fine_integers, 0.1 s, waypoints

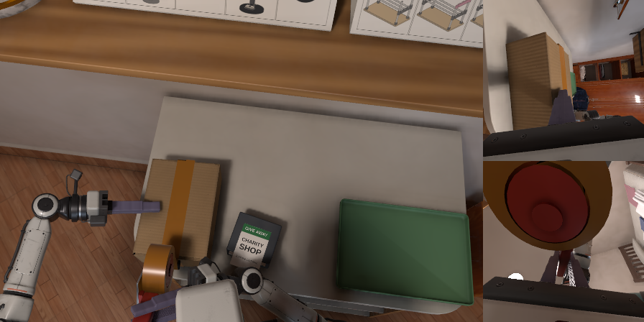R 213 162 293, -17 89 42, -68 20 -70, 22. L 488 126 127, -8 -96 -28, -3 -28 96, 0. Base. Camera 124 -26 1239, 37 -8 -92, -19 -98 1
21278,16186,29297,-11385,2923,7697,2193,48828,12591,12720,18518,-839,-570,0,0,0,0

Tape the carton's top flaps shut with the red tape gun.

21547,16135,28212,-11744,2534,7322,0,48807,12480,12040,18739,-781,-596,0,-12,0,-2
